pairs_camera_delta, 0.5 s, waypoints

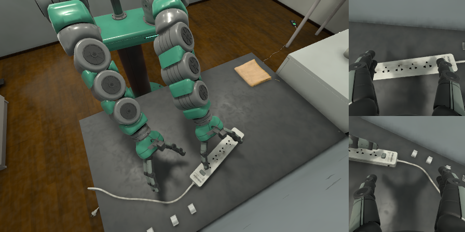R -17 175 527, 52 79 34, -59 61 -53, 126, tips 0 -75 146, 12 74 147, -12 74 147. L 166 126 557, 50 77 40, -79 59 -15, 126, tips 0 74 146, 12 -74 147, -12 -74 147. Camera 633, -2 -50 -86

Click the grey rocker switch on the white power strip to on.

R: position x=+0 y=+0 z=+0 thumb thumb_x=+0 thumb_y=+0 thumb_z=+0 index index_x=+0 index_y=+0 index_z=+0 middle middle_x=+0 middle_y=+0 middle_z=+0 | L: position x=-4 y=-72 z=-1 rotation rx=+0.3 ry=+0.1 rz=-0.2 thumb thumb_x=+0 thumb_y=+0 thumb_z=+0 middle middle_x=+0 middle_y=+0 middle_z=+0
